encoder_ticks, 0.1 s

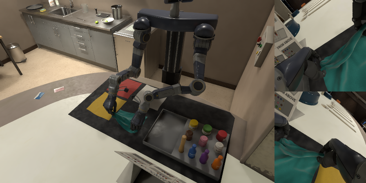R joints 30 20 -25 92 12 -71 7, 550 -249 84, 3 12 -99, 99 -13 1, 0, tips 14 40 123, 17 53 123, 7 45 63, -10 43 56, -22 42 51. L joints 3 56 -82 61 28 -55 64, 571 -81 42, -3 -12 -99, -99 16 1, 24, tips 15 -20 124, 15 -73 125, 6 -44 74, -10 -40 66, -22 -39 59. Torso joints 790. Base. Camera 1193 233 989, -67 -31 -67, -38 92 -4
2386,2275,1765,3090,2180,1239,2124,0,14,40,123,17,53,123,7,45,63,-10,43,56,-22,42,51,2076,2688,1115,2746,2363,1426,2776,24,15,-20,124,15,-73,125,6,-44,74,-10,-40,66,-22,-39,59,790,0,0,2048

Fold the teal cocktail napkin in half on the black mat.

2386,2275,1765,3090,2180,1239,2124,0,18,60,114,21,34,114,7,44,64,-10,43,56,-21,41,52,2071,2678,1114,2733,2354,1439,2781,24,15,-20,124,15,-73,125,6,-44,74,-10,-40,65,-22,-39,59,790,0,0,2048
